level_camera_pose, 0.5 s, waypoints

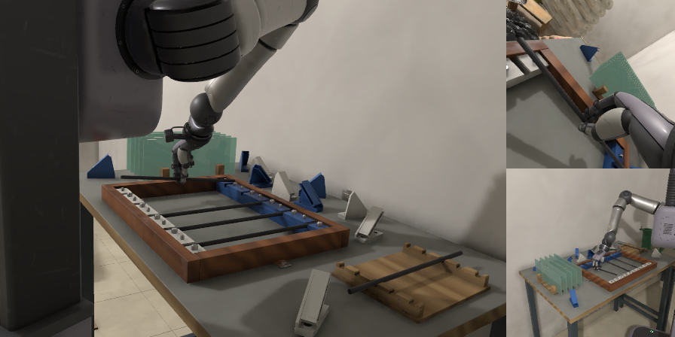R -151 259 998, 2 100 2, -53 0 85, 2, tips 12 32 104, 20 46 105, 5 48 105, -9 36 48. Base. Camera 1113, 2 22 98, 100 -7 0
R462565500502600502447500585002t500500500i500500500m500500500r500500500 B500500500

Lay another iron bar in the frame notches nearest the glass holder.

R463565499515598511450498587000t501507498i500496499m500497499r500499501
